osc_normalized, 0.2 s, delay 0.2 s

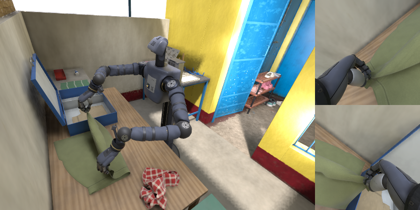R 609 4 216, 0 -1 -100, 100 1 0, 0, tips 16 44 123, 20 59 126, 3 58 126, -12 51 122, -27 53 109. L 616 396 92, 0 0 -100, -100 -1 0, 0, tips 15 -45 121, 19 -58 126, 5 -54 124, -12 -51 122, -28 -53 109. Base. Camera 711 950 806, -49 -70 -52, -84 54 7

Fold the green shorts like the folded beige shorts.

[-0.017, -0.027, -0.002, 0.001, -0.002, -0.011, 1.00, 0.000, 0.000, 0.000, 0.000, 0.000, 0.000, 0.000, 0.000, 0.000, 0.000, 0.000, 0.000, 0.000, 0.000, 0.000, 0.000, -0.021, -0.001, 0.000, 0.000, -0.011, 1.00, 0.000, 0.000, 0.000, 0.000, 0.000, 0.000, 0.000, 0.000, 0.000, 0.000, 0.000, 0.000, 0.000, 0.000, 0.000, 0.011, 0.000, 0.017]
